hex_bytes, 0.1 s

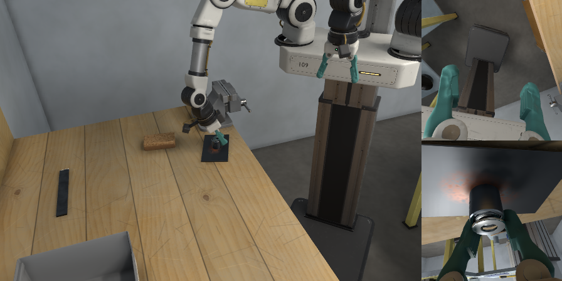R -9 705 1067, 41 91 12, -28 0 96, 23. L 300 413 888, 0 100 0, -88 0 48, 72. Camera 742, -4 55 83, 100 6 0

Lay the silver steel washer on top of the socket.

80080080080080080085C7FC7FE7FF800800800000
